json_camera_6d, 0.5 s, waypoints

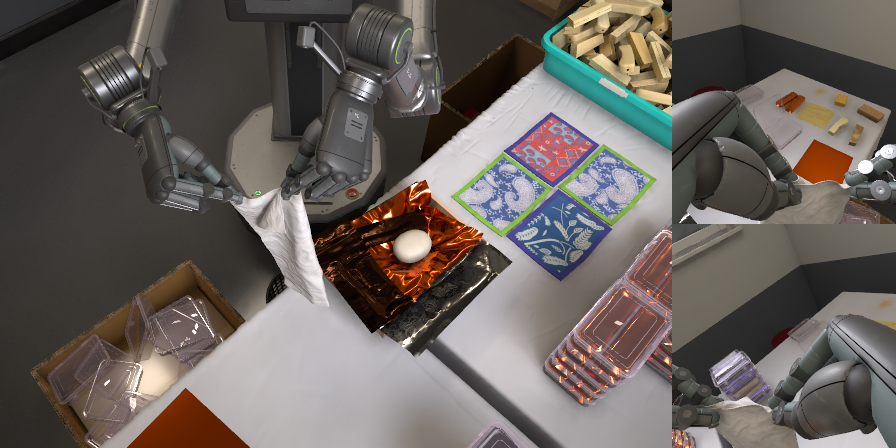R -154 -42 855, 84 40 37, -15 82 -55, 0, tips 13 50 148, 22 60 149, 8 54 74, -12 51 67, -26 49 60. L -67 -51 842, -60 53 60, -16 -82 55, 0, tips 17 -45 149, 20 -60 149, 8 -54 75, -12 -51 67, -26 -50 60. Camera 1842, 2 -55 -84
{"right": {"position": [-0.154, -0.042, 0.855], "rotation": [0.522, -0.406, -0.750, -0.150, 0.822, -0.549], "gripper": 0.000, "thumb": [0.013, 0.050, 0.148], "index": [0.022, 0.060, 0.149], "middle": [0.008, 0.054, 0.074], "ring": [-0.012, 0.051, 0.067], "little": [-0.026, 0.049, 0.060]}, "left": {"position": [-0.067, -0.051, 0.842], "rotation": [-0.784, -0.231, -0.576, -0.163, -0.818, 0.551], "gripper": 0.000, "thumb": [0.017, -0.045, 0.149], "index": [0.020, -0.060, 0.149], "middle": [0.008, -0.054, 0.075], "ring": [-0.012, -0.051, 0.067], "little": [-0.026, -0.050, 0.060]}}

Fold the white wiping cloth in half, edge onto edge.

{"right": {"position": [-0.164, -0.028, 0.847], "rotation": [0.526, -0.430, -0.734, -0.098, 0.826, -0.555], "gripper": 0.000, "thumb": [0.019, 0.065, 0.143], "index": [0.023, 0.046, 0.144], "middle": [0.008, 0.054, 0.074], "ring": [-0.012, 0.051, 0.067], "little": [-0.026, 0.049, 0.060]}, "left": {"position": [-0.080, -0.051, 0.844], "rotation": [-0.762, -0.133, -0.634, -0.294, -0.802, 0.521], "gripper": 0.000, "thumb": [0.019, -0.064, 0.143], "index": [0.023, -0.045, 0.144], "middle": [0.008, -0.054, 0.075], "ring": [-0.013, -0.052, 0.067], "little": [-0.025, -0.049, 0.061]}}
